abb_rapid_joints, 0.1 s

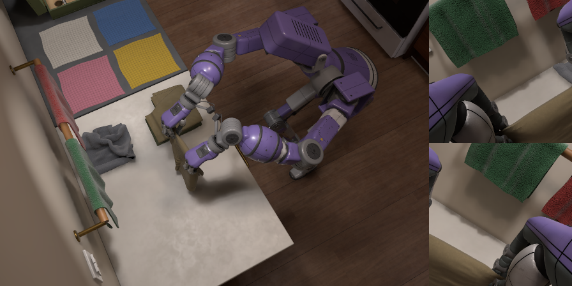R joints 139 6 -70 54 56 -77 46, 736 16 1029, 19 9 -98, 98 2 19, 4, tips 15 31 124, 21 49 125, 9 51 126, -13 47 122. L joints 137 30 -70 70 62 -76 40, 731 153 1028, 19 -8 -98, -98 -2 -19, 3, tips 15 -33 125, 22 -50 126, 5 -51 126, -13 -49 122. Torso joints 244. Base. Camera 937 712 2415, -21 -39 -90, -88 48 0
T_ROB_R: MoveAbsJ [138.7,6.4,-69.8,54.4,55.6,-76.8,46.4], vmax, fine, tool0;
T_ROB_R: g_MoveTo 3.7;
T_ROB_R: Set_thumb [15.4,31.4,124.4];
T_ROB_R: Set_index [21.2,49.5,125.4];
T_ROB_R: Set_middle [8.5,50.6,125.6];
T_ROB_R: Set_ring [-12.6,47.0,122.1];
T_ROB_L: MoveAbsJ [137.2,30.5,-70.0,69.5,62.4,-76.0,39.7], vmax, fine, tool0;
T_ROB_L: g_MoveTo 3.0;
T_ROB_L: Set_thumb [15.5,-32.7,124.5];
T_ROB_L: Set_index [21.7,-50.3,125.7];
T_ROB_L: Set_middle [5.2,-50.9,126.3];
T_ROB_L: Set_ring [-13.0,-48.9,122.5];
Set_torso [244.0];
Set_base [0.0,0.0,0.0];

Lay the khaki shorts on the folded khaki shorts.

T_ROB_R: MoveAbsJ [139.3,8.7,-70.1,56.2,56.0,-76.7,46.3], vmax, fine, tool0;
T_ROB_R: g_MoveTo 0.0;
T_ROB_R: Set_thumb [20.9,73.7,102.1];
T_ROB_R: Set_index [18.0,23.7,110.8];
T_ROB_R: Set_middle [4.8,38.3,118.7];
T_ROB_R: Set_ring [-12.5,46.6,121.9];
T_ROB_L: MoveAbsJ [138.0,28.2,-70.0,68.0,61.6,-75.6,40.0], vmax, fine, tool0;
T_ROB_L: g_MoveTo 0.0;
T_ROB_L: Set_thumb [20.9,-75.7,102.3];
T_ROB_L: Set_index [17.6,-24.0,111.6];
T_ROB_L: Set_middle [5.0,-36.7,118.4];
T_ROB_L: Set_ring [-12.4,-47.0,121.2];
Set_base [0.0,0.1,0.0];
